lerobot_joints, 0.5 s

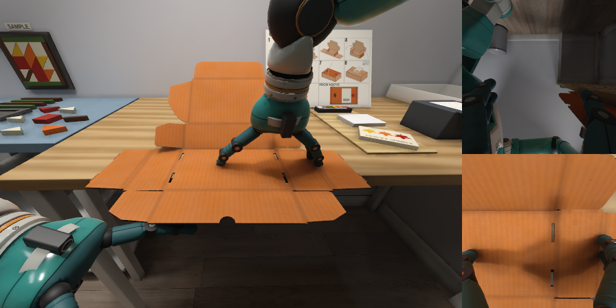R joints 105 47 -99 109 -108 65 -2, 471 -77 803, 22 -1 -98, 5 -100 2, 126, tips 0 -96 130, 12 90 136, -12 95 133. L joints 48 71 -77 117 -24 26 -29, 273 74 773, -10 -93 -35, 99 -10 0, 126, tips 0 75 146, 12 -74 147, -12 -74 147. Torso joints 438. Base. Head 0 32. Camera 192 0 998, 85 0 -53, 0 -100 0
{"right_j1.pos": 105.1, "right_j2.pos": 46.6, "right_j3.pos": -99.0, "right_j4.pos": 109.0, "right_j5.pos": -108.0, "right_j6.pos": 64.7, "right_j7.pos": -1.8, "right_grip.pos": 100, "right_thumb_x.pos": 0.0, "right_thumb_y.pos": -96.2, "right_thumb_z.pos": 130.4, "right_index_x.pos": 11.5, "right_index_y.pos": 90.2, "right_index_z.pos": 136.3, "right_middle_x.pos": -11.5, "right_middle_y.pos": 95.0, "right_middle_z.pos": 133.0, "left_j1.pos": 48.1, "left_j2.pos": 70.9, "left_j3.pos": -77.1, "left_j4.pos": 117.4, "left_j5.pos": -24.1, "left_j6.pos": 26.2, "left_j7.pos": -29.2, "left_grip.pos": 100, "left_thumb_x.pos": 0.0, "left_thumb_y.pos": 75.0, "left_thumb_z.pos": 145.5, "left_index_x.pos": 11.5, "left_index_y.pos": -74.2, "left_index_z.pos": 146.7, "left_middle_x.pos": -11.5, "left_middle_y.pos": -74.3, "left_middle_z.pos": 146.5, "t1.pos": 438.3, "forward.pos": 0.0, "left.pos": 0.0, "turn_left.pos": 0.0, "pan.pos": 0.0, "tilt.pos": 31.9}

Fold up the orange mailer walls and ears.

{"right_j1.pos": 104.2, "right_j2.pos": 46.7, "right_j3.pos": -99.4, "right_j4.pos": 108.8, "right_j5.pos": -109.1, "right_j6.pos": 63.6, "right_j7.pos": -1.7, "right_grip.pos": 100, "right_thumb_x.pos": 0.0, "right_thumb_y.pos": -91.9, "right_thumb_z.pos": 133.6, "right_index_x.pos": 11.5, "right_index_y.pos": 91.2, "right_index_z.pos": 134.9, "right_middle_x.pos": -11.5, "right_middle_y.pos": 91.2, "right_middle_z.pos": 135.9, "left_j1.pos": 69.0, "left_j2.pos": 78.4, "left_j3.pos": -87.5, "left_j4.pos": 128.7, "left_j5.pos": -27.2, "left_j6.pos": 17.1, "left_j7.pos": -11.9, "left_grip.pos": 100, "left_thumb_x.pos": 0.0, "left_thumb_y.pos": 75.1, "left_thumb_z.pos": 145.4, "left_index_x.pos": 11.5, "left_index_y.pos": -73.9, "left_index_z.pos": 146.9, "left_middle_x.pos": -11.5, "left_middle_y.pos": -74.2, "left_middle_z.pos": 146.5, "t1.pos": 437.3, "forward.pos": 0.0, "left.pos": -0.1, "turn_left.pos": 0.0, "pan.pos": 0.0, "tilt.pos": 31.9}
